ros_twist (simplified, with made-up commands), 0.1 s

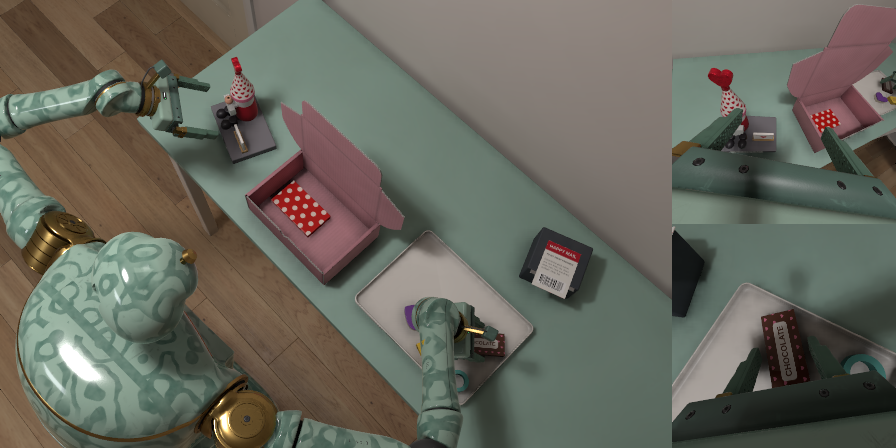R 562 -452 25, 34 -46 -82, -80 -60 1, 65. L 507 289 235, 67 -47 -58, -58 -81 -1, 110. Base. Camera 122 -410 1439, 29 25 -93, 67 -75 1

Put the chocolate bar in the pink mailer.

right_twist: {linear: {x: 0.005, y: -0.010, z: -0.015}, angular: {x: 0.03, y: 0.03, z: 0.00}}
right_gripper: {position: 0.062}
left_twist: {linear: {x: 0.000, y: 0.000, z: 0.000}, angular: {x: 0.00, y: 0.00, z: 0.00}}
left_gripper: {position: 0.110}
cmd_vel: {linear: {x: 0.000, y: 0.000}, angular: {z: 0.00}}
